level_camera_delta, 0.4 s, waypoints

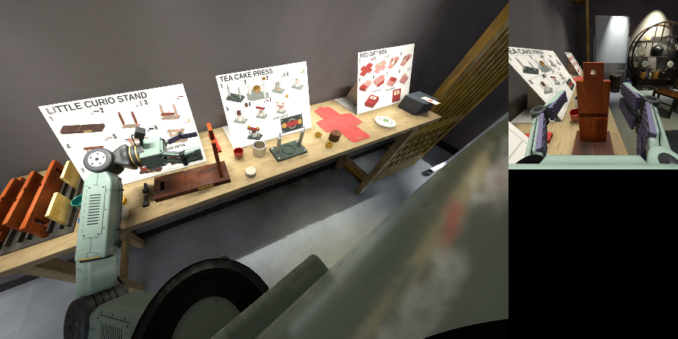R -184 349 407, 94 0 34, 34 0 -94, 88. Base. Camera 1327, 0 76 65, 100 0 0

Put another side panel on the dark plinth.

R494491497500500500500 B500500500
